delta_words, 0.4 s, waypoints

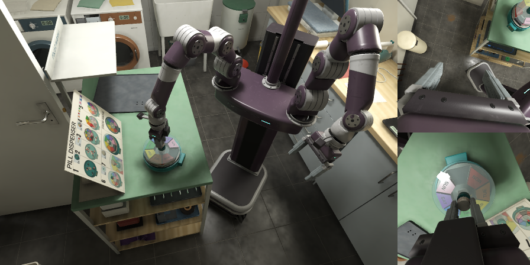R -137 895 639, 1 100 0, -30 0 -96, 31. L 381 702 423, -42 90 -12, -31 -1 95, 94. Base. Camera 1009, 3 79 62, 100 -4 0

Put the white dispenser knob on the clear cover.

R down 9 tipaway 0 close 31 L right 0 B500500500
